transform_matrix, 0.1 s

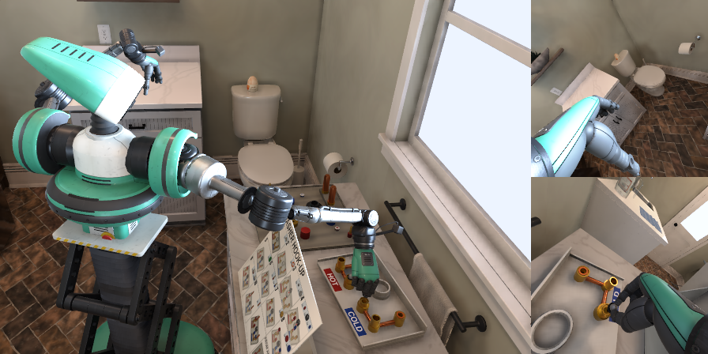R 12 -783 896, 0 0 -100, -96 -26 0, 1, tips 16 35 124, 17 57 125, 7 45 63, -10 43 56, -22 41 51. L 489 83 1238, 0 0 -100, -100 0 0, 96, tips 15 12 123, 21 -106 124, 4 -106 125, -13 -107 122, -28 -104 102. Base. Camera -917 -646 1884, 81 16 -56, 22 -97 4
right matrix: 0.263 -0.965 -0.001 0.012 -0.965 -0.263 0.004 -0.783 -0.004 0.000 -1.000 0.896; gripper: 0.001; thumb: 0.016 0.035 0.124; index: 0.017 0.057 0.125; middle: 0.007 0.045 0.063; ring: -0.010 0.043 0.056; little: -0.022 0.041 0.051
left matrix: 0.001 -1.000 -0.002 0.489 -1.000 -0.001 -0.002 0.083 0.002 0.002 -1.000 1.238; gripper: 0.096; thumb: 0.015 0.012 0.123; index: 0.021 -0.106 0.124; middle: 0.004 -0.106 0.125; ring: -0.013 -0.107 0.122; little: -0.028 -0.104 0.102
base: 0.000 0.000 0.000

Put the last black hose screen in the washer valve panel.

right matrix: 0.274 -0.962 -0.001 0.013 -0.962 -0.274 0.004 -0.782 -0.004 0.000 -1.000 0.884; gripper: 0.000; thumb: 0.017 0.046 0.120; index: 0.018 0.046 0.121; ring: -0.011 0.043 0.056; little: -0.022 0.041 0.052
left matrix: 0.001 -1.000 -0.002 0.490 -1.000 -0.001 -0.002 0.083 0.002 0.002 -1.000 1.238
